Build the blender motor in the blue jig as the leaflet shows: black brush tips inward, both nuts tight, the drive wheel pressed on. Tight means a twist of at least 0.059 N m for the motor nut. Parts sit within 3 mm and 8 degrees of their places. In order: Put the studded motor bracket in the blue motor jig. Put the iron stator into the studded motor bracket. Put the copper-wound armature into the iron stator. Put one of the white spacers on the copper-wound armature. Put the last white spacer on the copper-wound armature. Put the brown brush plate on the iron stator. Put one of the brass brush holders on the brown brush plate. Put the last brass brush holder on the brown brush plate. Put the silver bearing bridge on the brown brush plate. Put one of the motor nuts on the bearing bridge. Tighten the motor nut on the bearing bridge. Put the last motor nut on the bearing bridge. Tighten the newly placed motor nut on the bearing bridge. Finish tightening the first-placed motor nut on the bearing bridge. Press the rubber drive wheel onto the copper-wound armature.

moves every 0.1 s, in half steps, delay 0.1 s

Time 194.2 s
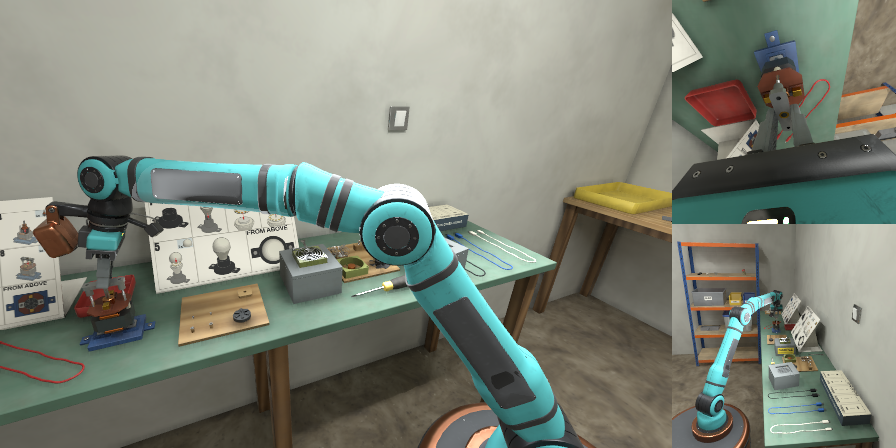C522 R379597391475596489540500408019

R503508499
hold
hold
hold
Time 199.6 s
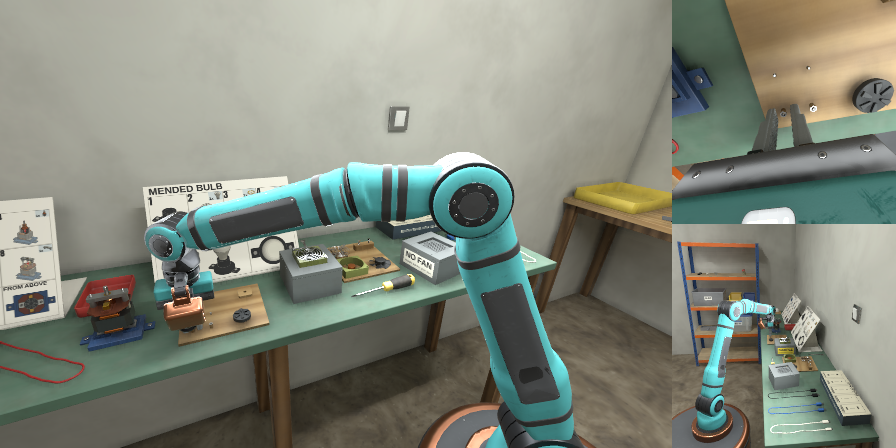C522 R421627392500600500592500540018

hold
R503496499500500500497
hold
R502496501500500500497
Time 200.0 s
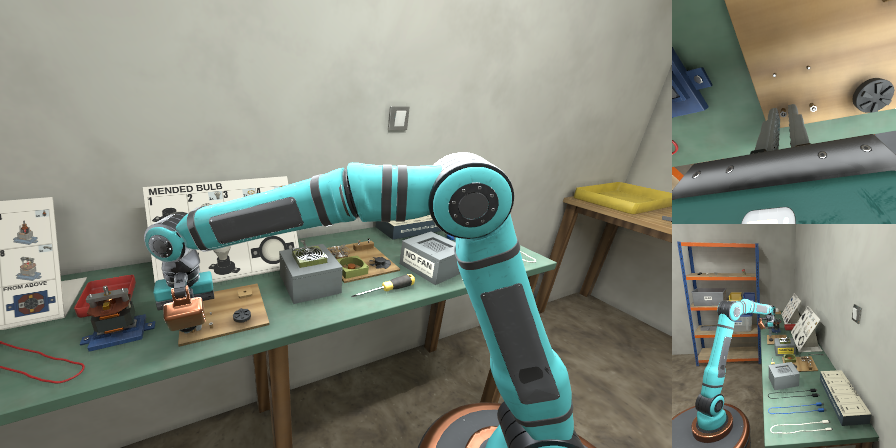C522 R421627392500600500592500540014

hold
R502498501500500500497
hold
hold
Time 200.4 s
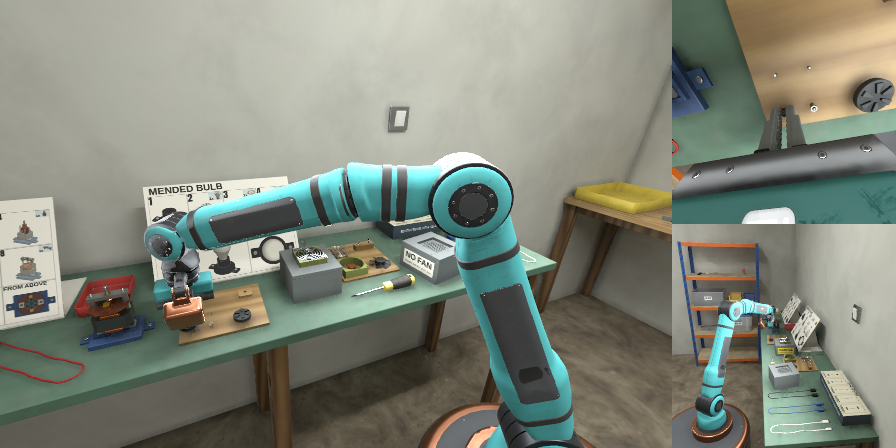C522 R421627392500600500592500540008

hold
R502480501
R497462501499496502496
R475436502501482507497
R446416503502464512500
R412398504505438513500
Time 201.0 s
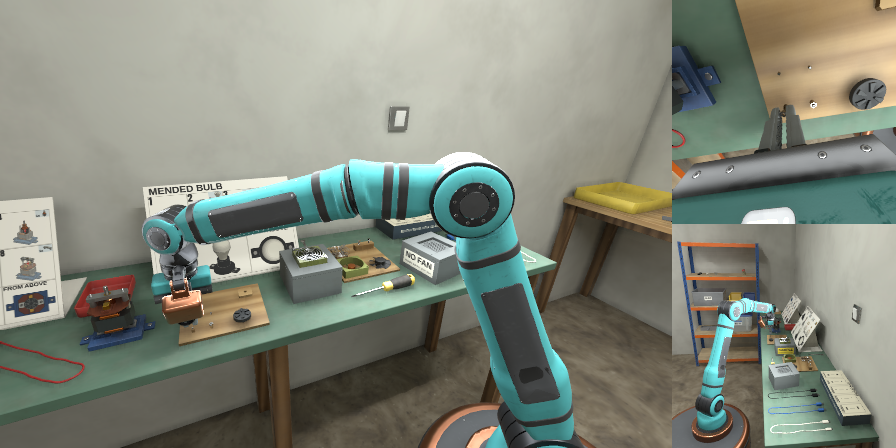C522 R420622392499600500590501543008

R389388506507416513500
R374386507508400507500
R367392509507396500500
R371412507503410492500
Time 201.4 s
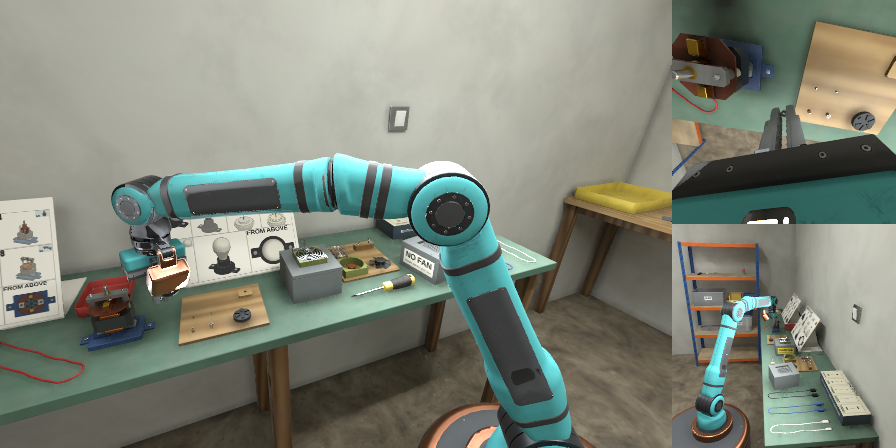C522 R401604393493600501560503580008

R385436507500430487500
R420476505499456487500
R453506504
R484518502
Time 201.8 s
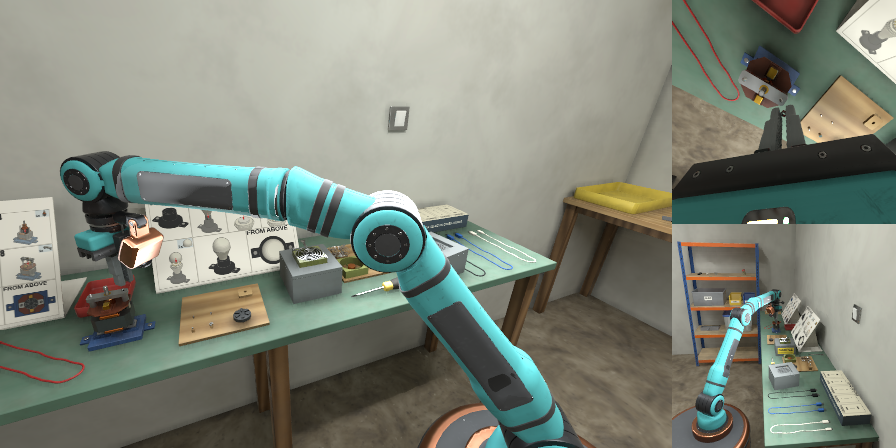C522 R386598394499600500534500594008

hold
hold
hold
hold
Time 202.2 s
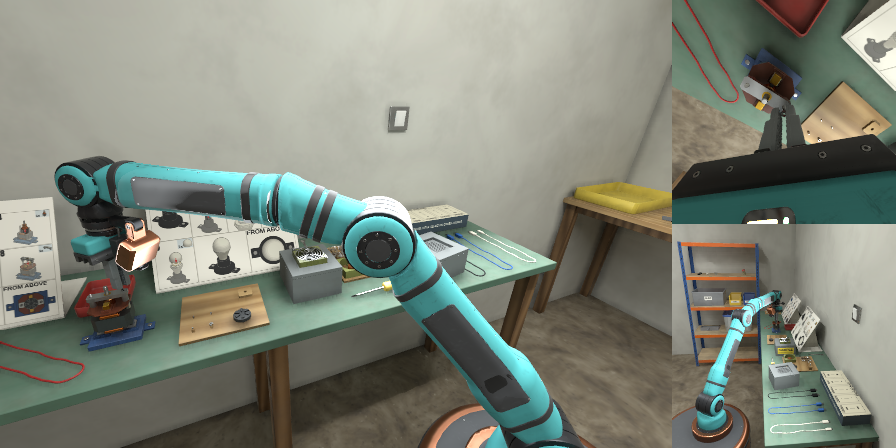C522 R386600394500600500533500595008

R502498499
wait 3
R501498502
hold
R501502502
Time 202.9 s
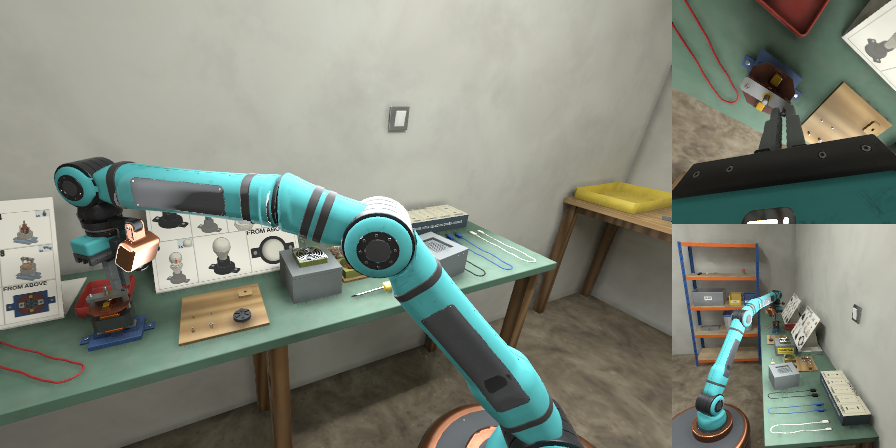C522 R385600394500600500533500595008

R503502501
R502504499
R502504499
R502504499
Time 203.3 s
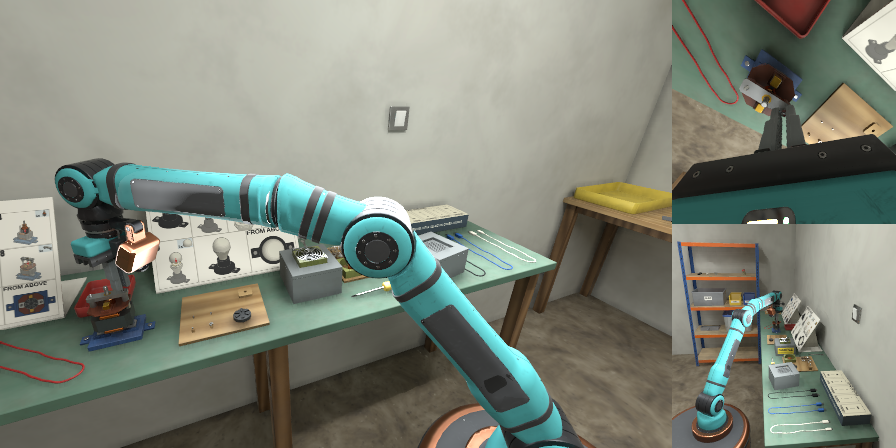C522 R385601394500600500533500595008

R502506499
R504506501
hold
hold
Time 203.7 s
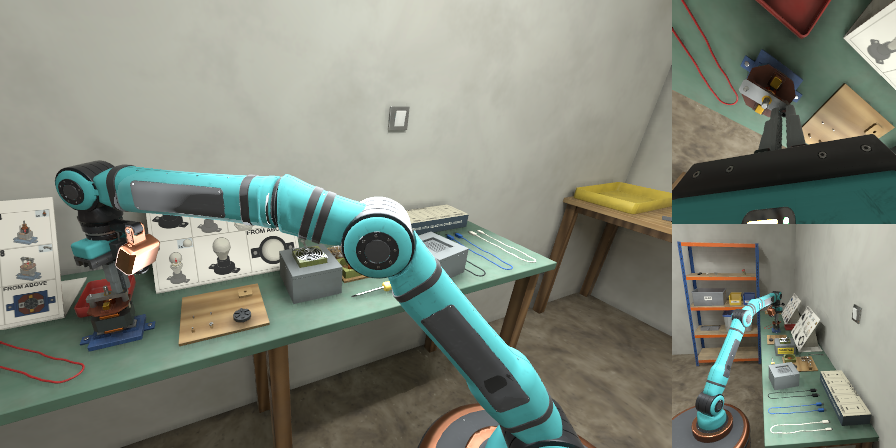C522 R385602394500600500533500595008

hold
R502496499
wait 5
R503496501500544500500
R503496501500588500500
R503496501500628500500
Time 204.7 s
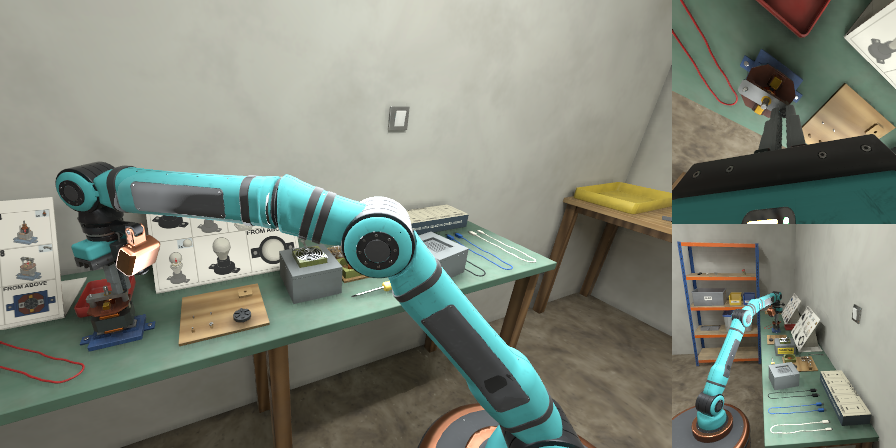C522 R385602394500600500535500594008

R503496501500646500500
R503498500500654500500
R503498500500656500500
R503498499500658500500
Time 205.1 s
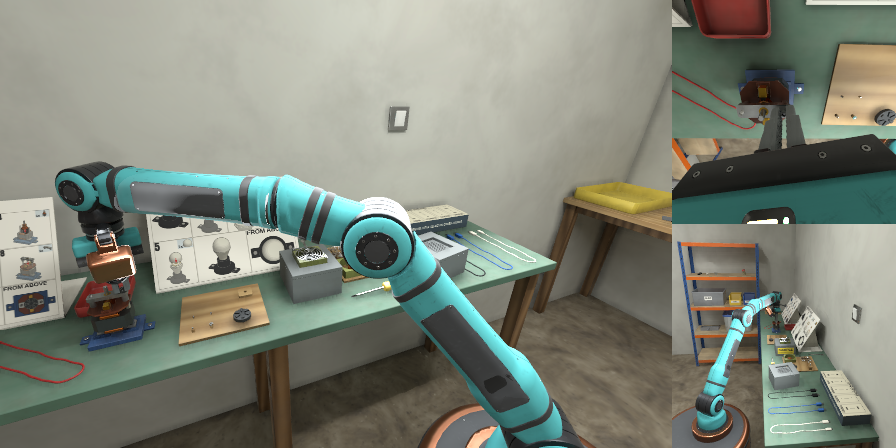C522 R385602394500600500586500551008

R503496499500656500500
R502496500500656500500
R502498500500656502500
R502498499501658502500
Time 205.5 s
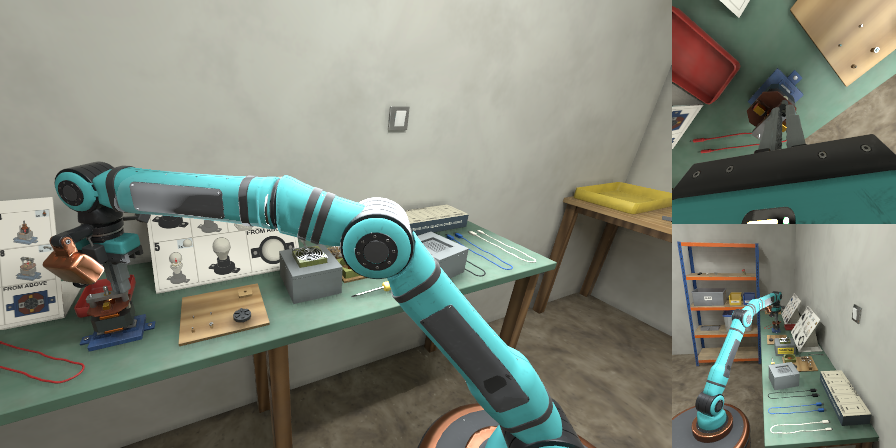C522 R385602394501600500593499464008

R503498501501658502500
R503498500500658500500
R503498500500656500500
R503498499500656500500
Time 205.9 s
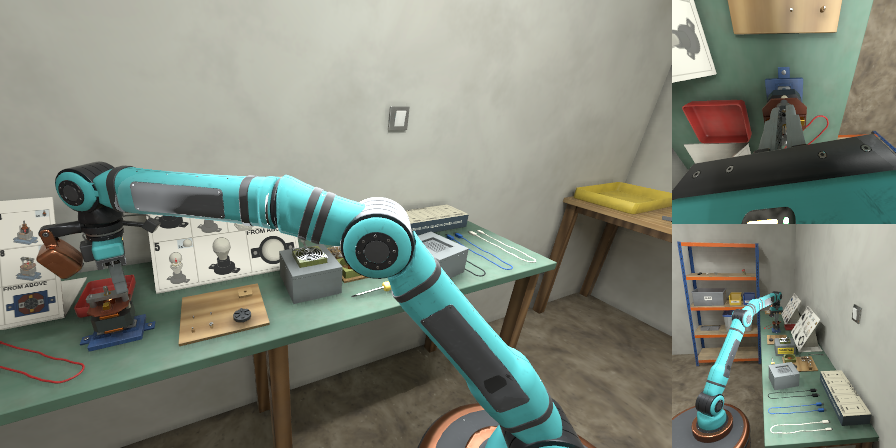C522 R385602394500600500539500408008

R502498501500656500500
R502498500500656500500
R502498500500658500500
R502498499500658500500
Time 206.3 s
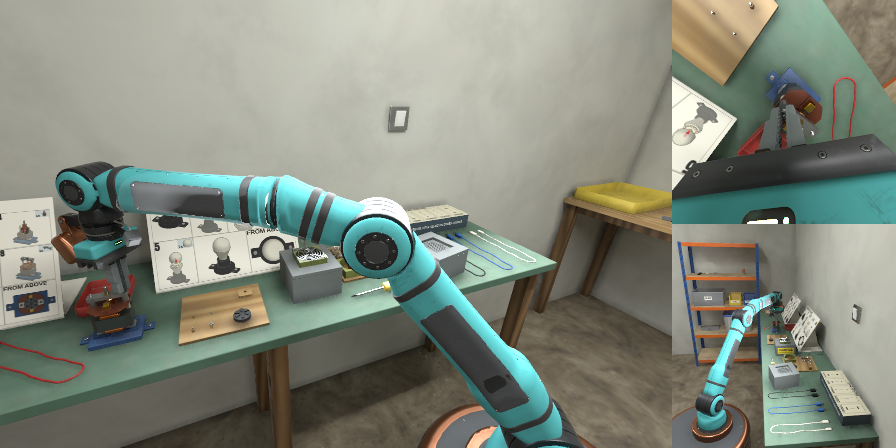C522 R385602394500600500471500404008

R502498499500658500500
R502498499500656500500
R503498500500656500500
R503498499502656501500
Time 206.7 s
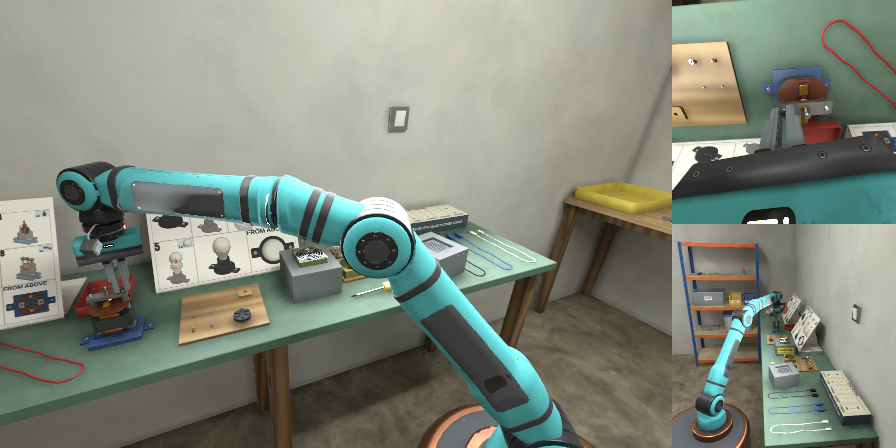C522 R385602394500600499407500464008

R502498499502656501500
R502498498502658500500
R502498500500658500500
R502498499500658500500
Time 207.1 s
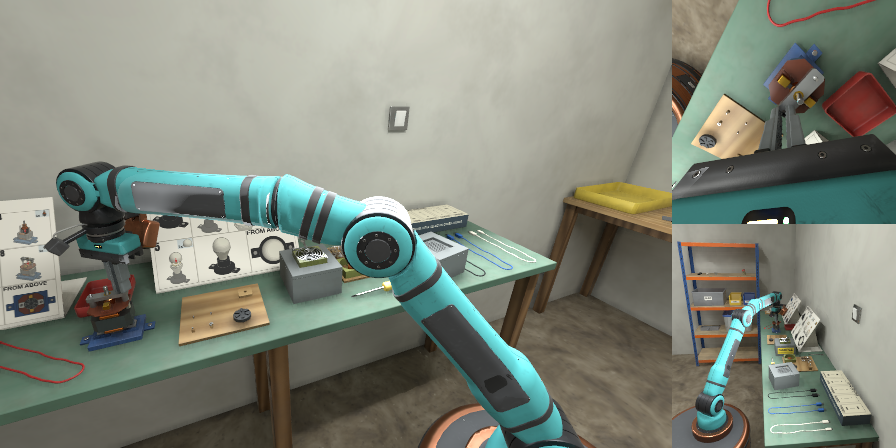C522 R385602394500600500405500533008

R500498500500656500500
R500498500500656500500
R500498500500628500500
R502498501500586500500
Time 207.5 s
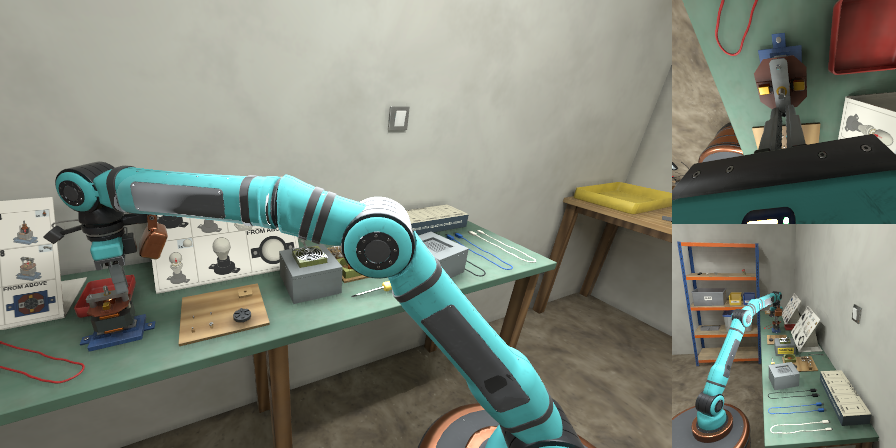C522 R385602394500600500467500594008

hold
hold
R502498500
hold
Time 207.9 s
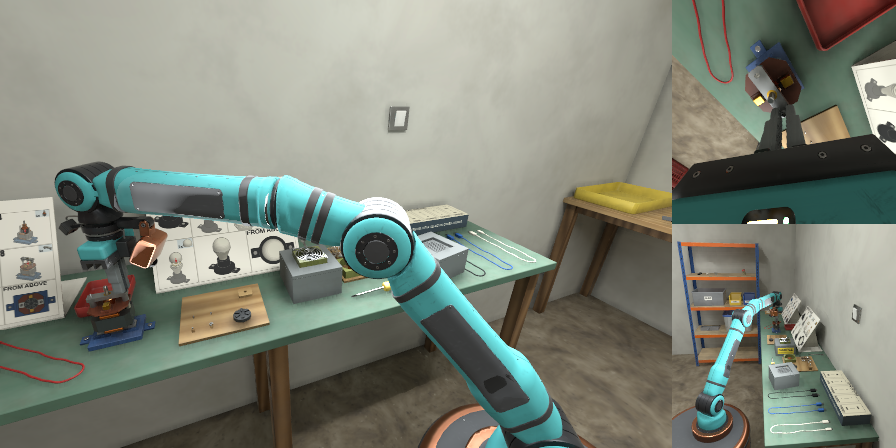C522 R385602394501600500494500600008

hold
R502498500500500502507
hold
hold
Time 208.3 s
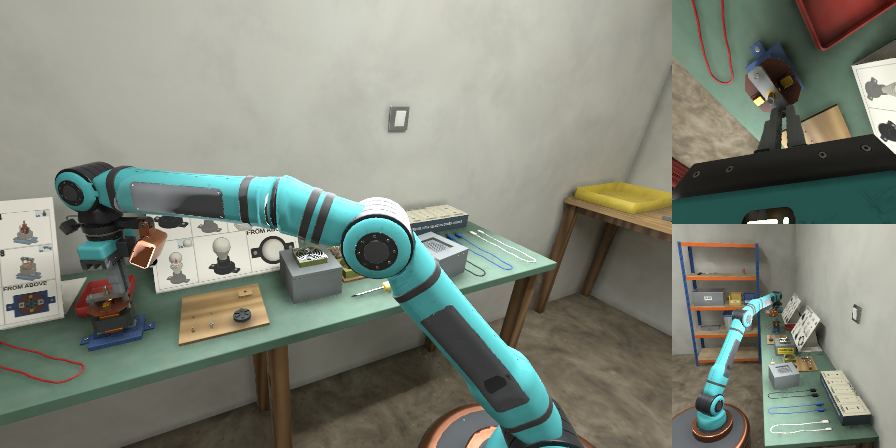C522 R385603394500600500494500600015

R504494500500470500500
R504496500500426500500
R502496500500382500500
R502498500500356500500
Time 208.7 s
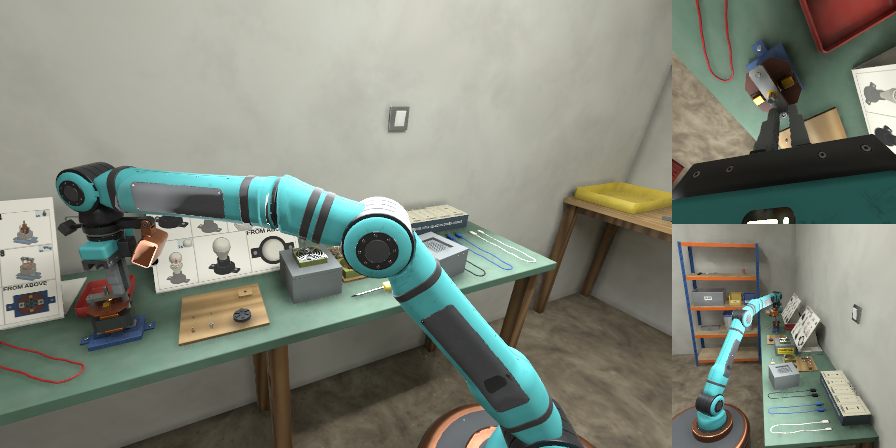C522 R385603394500600500484500599015

R503496499500344500500
R503496499500340500500
R503496500499338502500
R503496500498338501500
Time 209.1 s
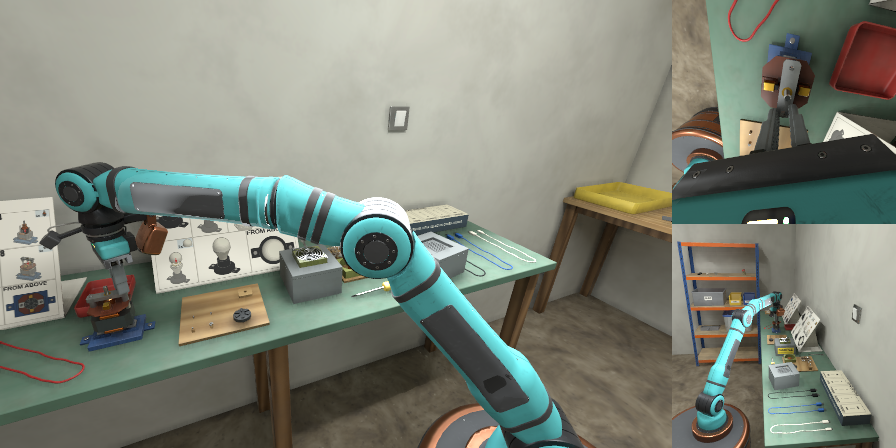C522 R385603394501600500415501553015

R503496501499338503500
R504496499500338502500
R504496500500338502500
R504496499500336500500
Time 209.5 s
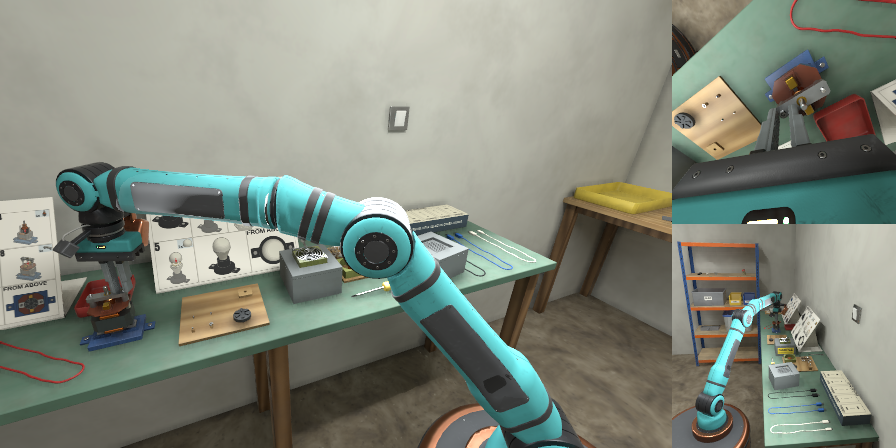C522 R385603394500600500404500473015

R503498499500336500500
R503498499500336500500
R503498500499338501500
R503496501498338501500
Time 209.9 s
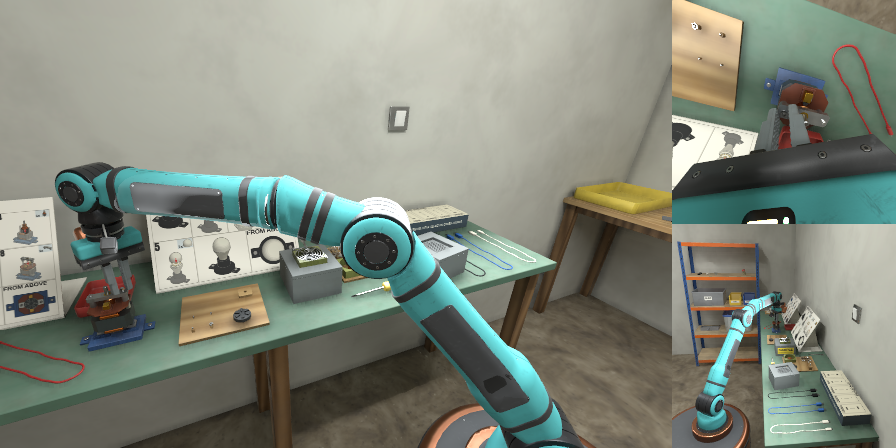C522 R385603394501600500456500410015

R503496501498338501500
R502496500500338502500
R502496500500338502500
R502496499499338502500
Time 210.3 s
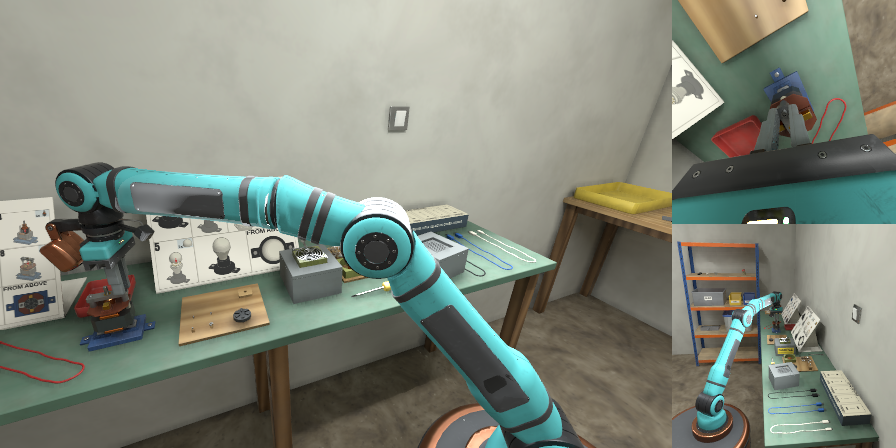C522 R385603394500600500536500407015

R503496499500338500500
R503498500500338500500
R503496500500338500500
R503496501500336500500
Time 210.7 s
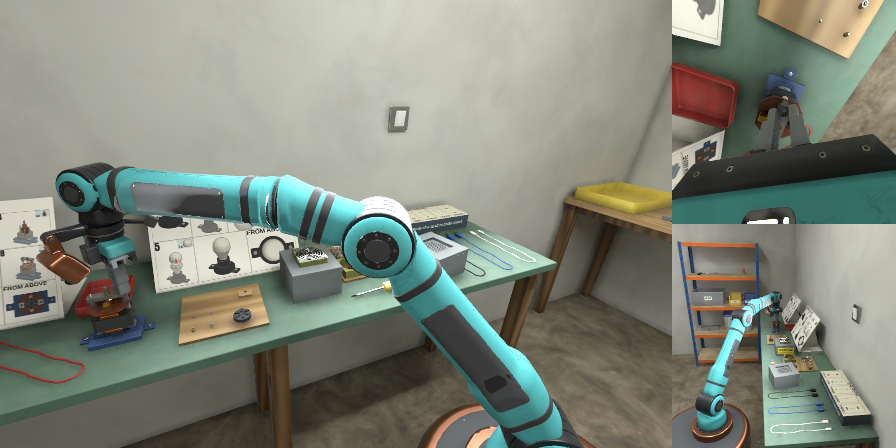C522 R385603394500600500593500464015

R502496501500336500500
R502496500500358500493
R502498500500402500500
hold
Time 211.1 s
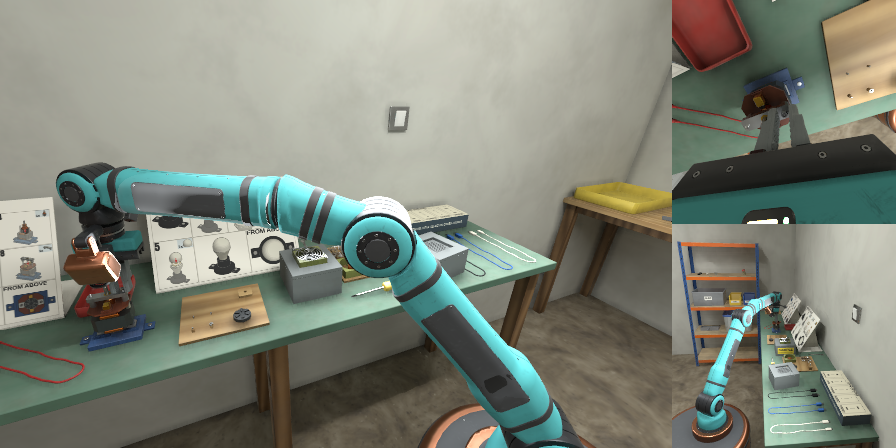C522 R385603394500600500594500534015

R503496499500478500500
R503496499500514500500
R503496499500562500500
R503496499500608500500
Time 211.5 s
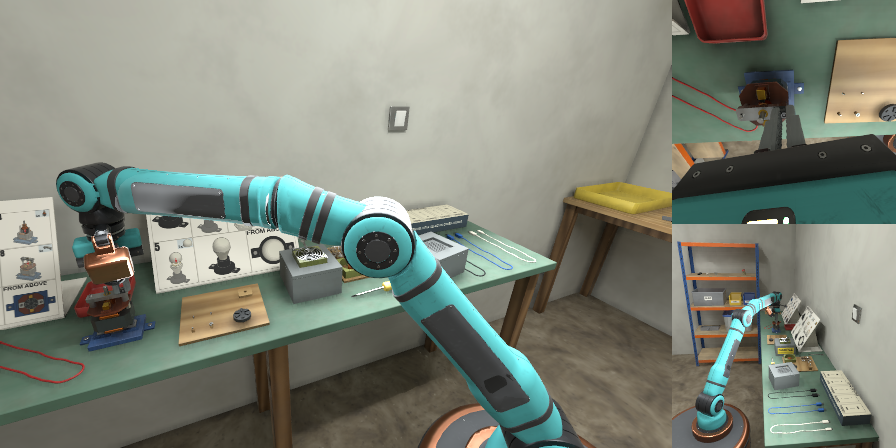C522 R385603394500600500584500554008

R503496499500640500500
R503496499500656500500
R502496500500660500500
R502496500500662500500
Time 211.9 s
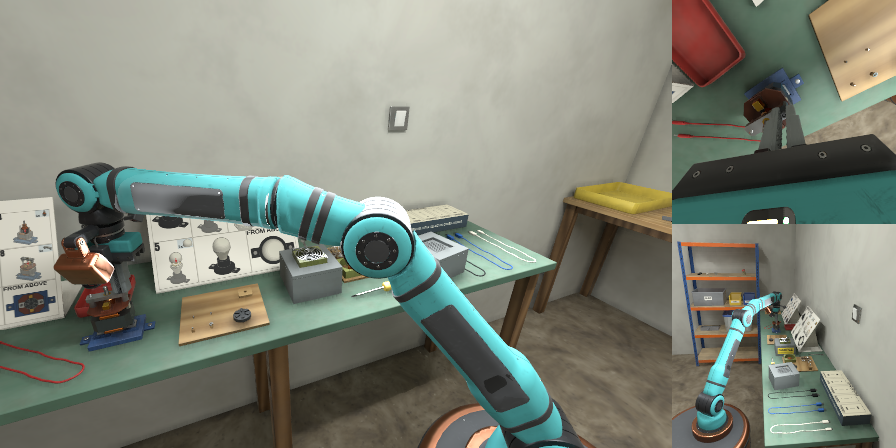C522 R385603394501600500599499487008

R502496500500662502500
R502496499501662502500
R502496499501662502500
R501496498500662500500
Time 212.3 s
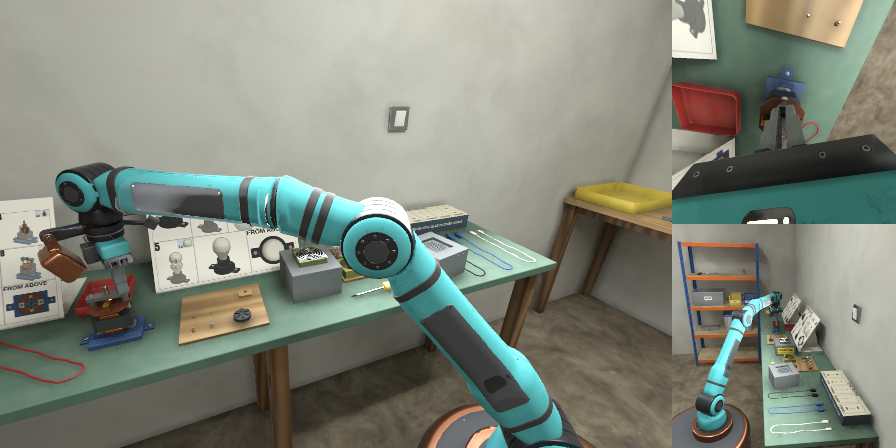C522 R385603394501600500566500425008

R500496500500664500500
R502496501500664500500
R502496500502664502500
R502496500502662502500
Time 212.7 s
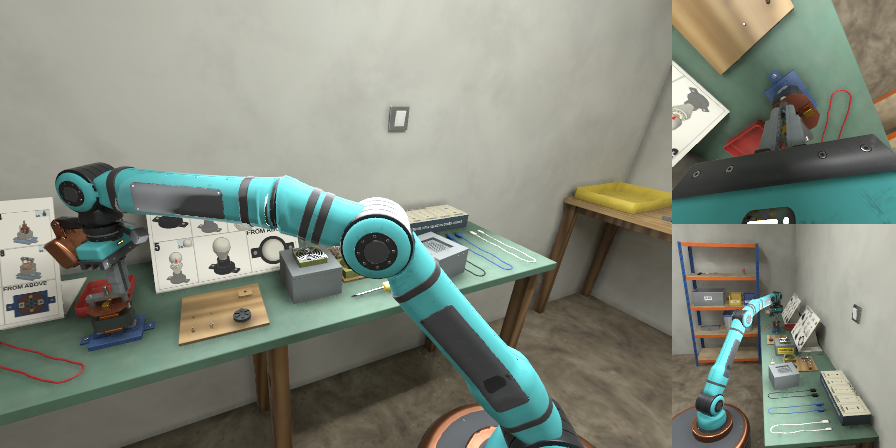C522 R385603394501600500478500402008

R502496499501662502500
R502496499500662500500
R500496500500662500500
R502496501500662500500
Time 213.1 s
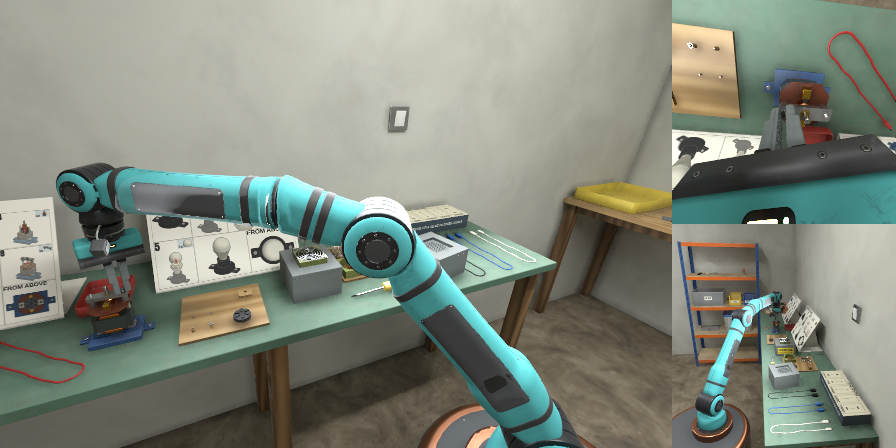C522 R385603394500600500419500442008

R502496501500662500500
R502496500502662500500
R502496500502664500500
R502496500502664500500
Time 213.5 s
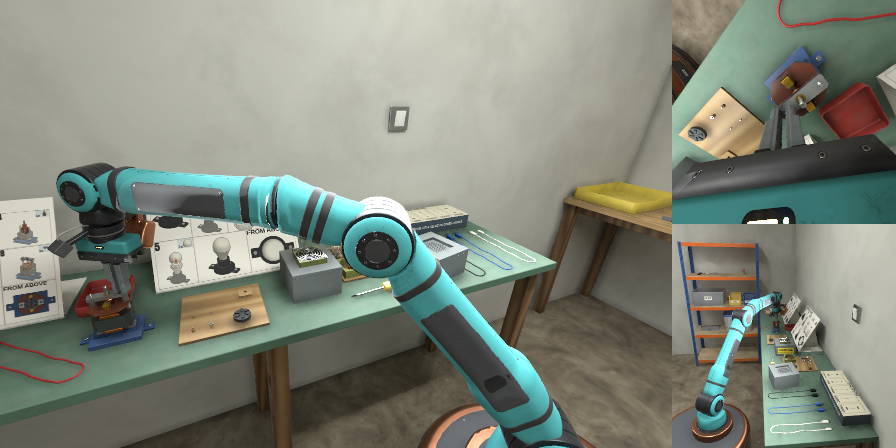C522 R385603394500600499402500520008

R502496499500664500500
R502496499500662500500
R501496501500648500500
R502496501500606500500
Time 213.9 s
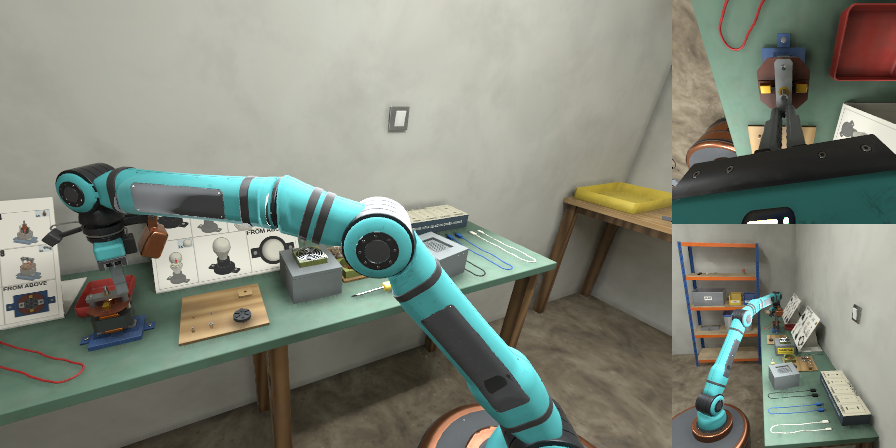C522 R385603394500600500459500591008

R502496501500562500500
hold
hold
hold
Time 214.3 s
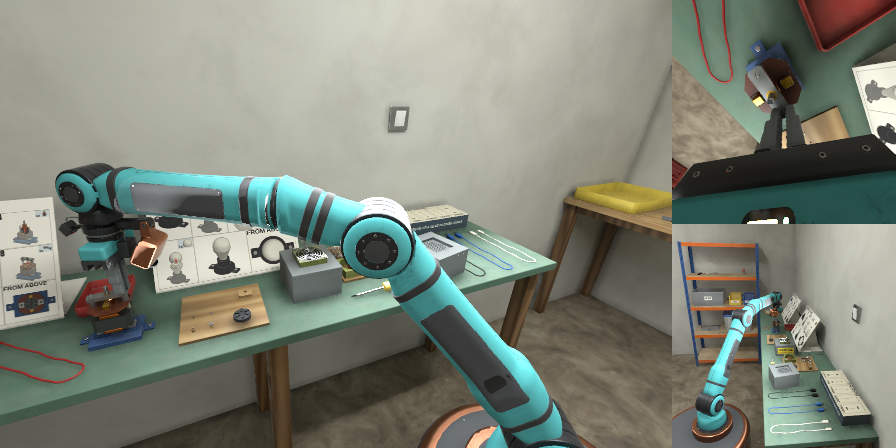C522 R385603394501600500493500600008

hold
hold
R502496500500500502507
hold
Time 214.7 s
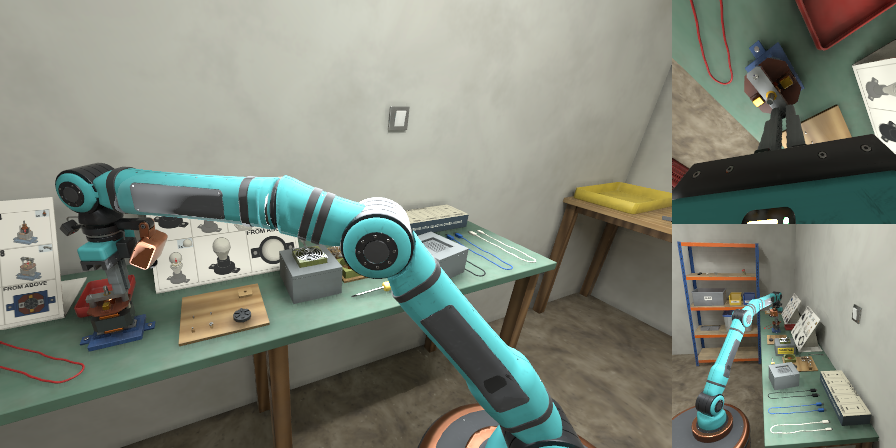C522 R385603394501600500495500600015

hold
hold
R502496500500486500500
R502496500500444500500
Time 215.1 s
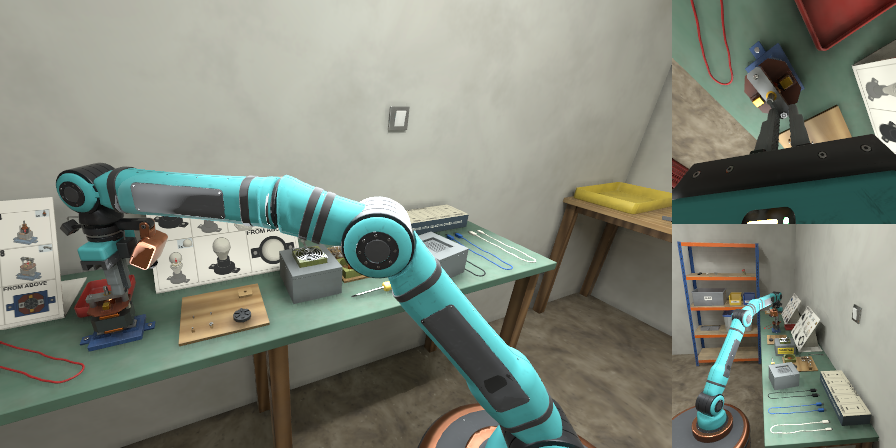C522 R385603394500600500494500600015

R502496500500400500500
R502496500500364500500
R504496499500346500500
R503496499500340500500
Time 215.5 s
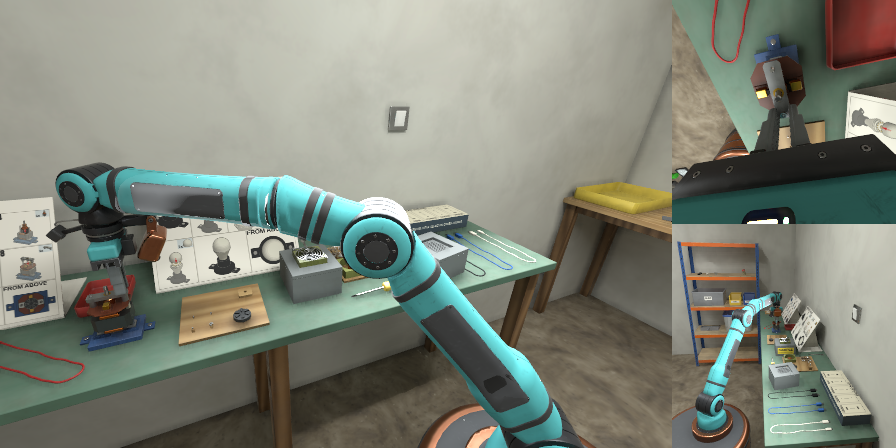C522 R385603394500600500450500587015

R503496500500338500500
R503496500500338500500
R504496500500338500500
R504496499499338503500
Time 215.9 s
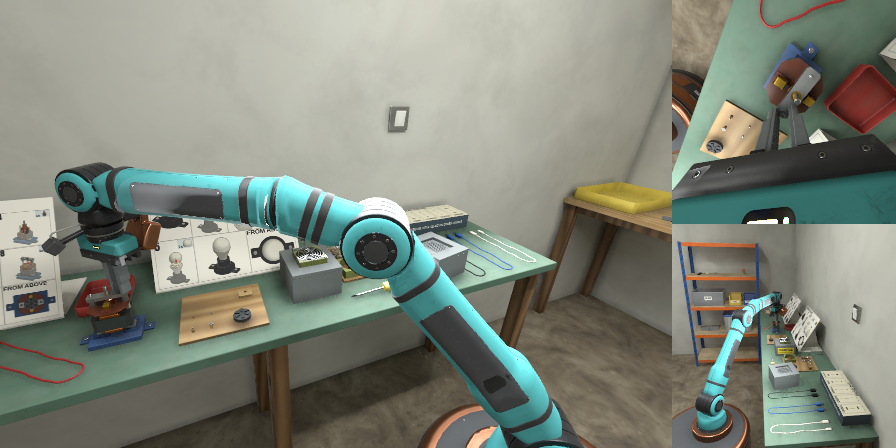C522 R385603394501600500401501512015

R504496500498338502500
R502496500500338502500
R502496501499336502500
R503496499500336500500
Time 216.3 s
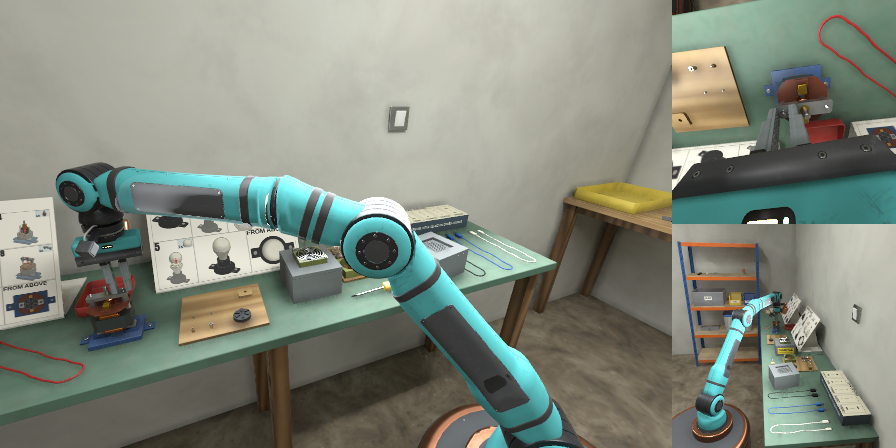C522 R385603394500600500424500435015

R503496500500336500500
R503496500500338500500
R503498501498338501500
R504496501498338500500
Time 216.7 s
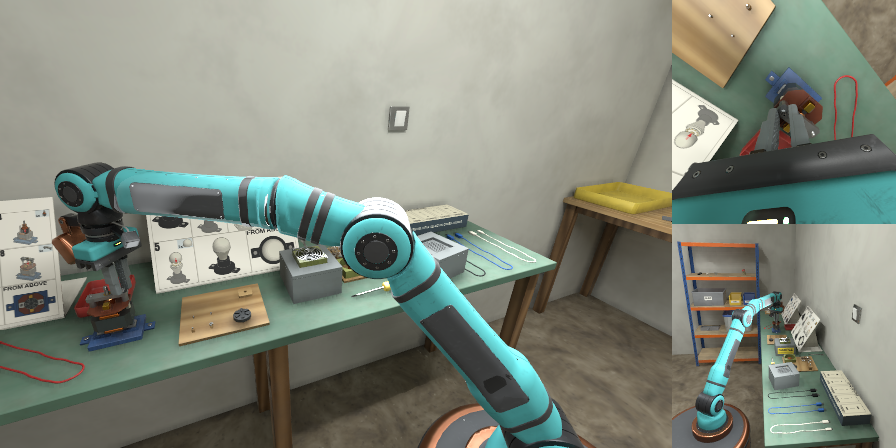C522 R385603394501600500498500400015

R504496500498338502500
R504496501500338502500
R503496499499338502500
R503496499500338500500
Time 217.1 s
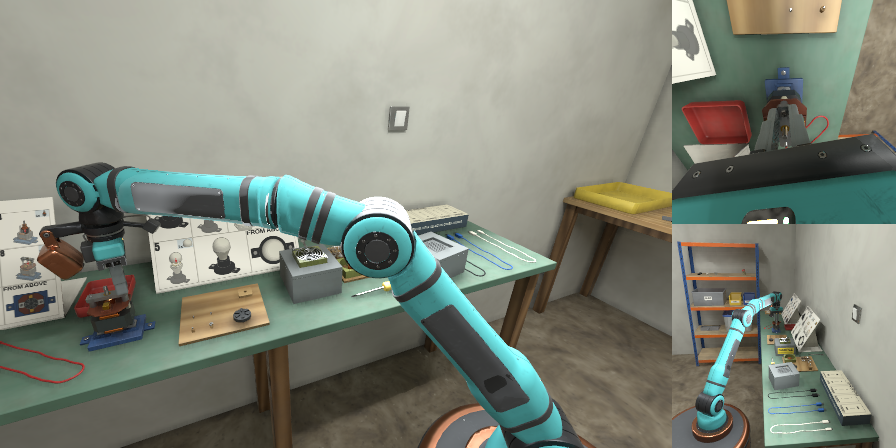C522 R385603394500600500564500424015

R501496499500338500500
R502496499500338500500
R503496501500336500500
R502496502500344500493
